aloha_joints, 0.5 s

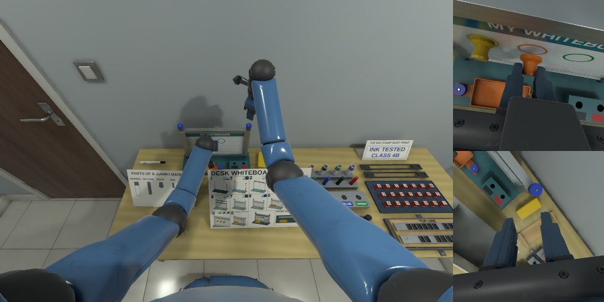R joints -11 50 75 -3 -108 128, 719 -107 395, 29 0 -96, 84 -48 26, 33. L joints -14 30 61 -12 -54 19, 736 85 162, 63 1 -78, 1 -100 -1, 17. Torso joints 749. Base. Head 0 52. Camera 107 -1 918, 62 0 -78, 0 -100 0
[-0.251, 0.527, 1.063, -0.205, -0.940, 0.323, 0.18, -0.186, 0.870, 1.311, -0.053, -1.887, 2.229, 0.35, 0.749, 0.000, 0.000, 0.000, -0.001, 0.900]

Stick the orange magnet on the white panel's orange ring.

[-0.250, 0.538, 1.048, -0.202, -0.936, 0.319, 0.17, -0.186, 0.871, 1.310, -0.053, -1.886, 2.229, 0.35, 0.749, 0.000, 0.000, 0.000, 0.000, 0.902]
